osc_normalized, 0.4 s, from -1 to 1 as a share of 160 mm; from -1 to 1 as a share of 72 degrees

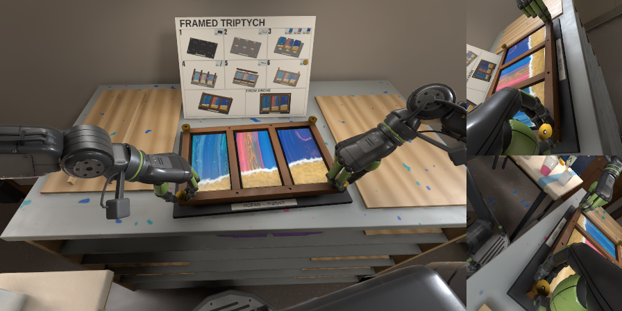R 300 -359 51, -2 0 -100, 3 100 0, 17, tips 13 32 124, 24 61 125, 7 65 125, -10 43 56, -22 42 51. L 370 28 49, 0 0 -100, -20 98 0, 16, tips 16 -32 123, 24 -62 124, 6 -65 124, -10 -43 56, -22 -42 51. Base. Head -16 50. Camera 95 -22 494, 62 -17 -77, -27 -96 0

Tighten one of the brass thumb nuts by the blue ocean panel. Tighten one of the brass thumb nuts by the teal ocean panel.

[0.000, 0.000, 0.002, -0.002, -0.005, -0.206, 0.96, 0.010, -0.006, 0.000, 0.000, 0.000, 0.000, 0.000, 0.000, 0.000, 0.000, 0.000, 0.000, 0.000, 0.000, 0.000, 0.000, 0.000, 0.000, 0.000, 0.000, 0.000, 0.97, -0.003, 0.005, 0.006, 0.000, 0.000, 0.000, 0.000, 0.000, 0.000, 0.000, 0.000, 0.000, 0.000, 0.000, 0.000, 0.000, 0.000, 0.000, 0.000, 0.000]
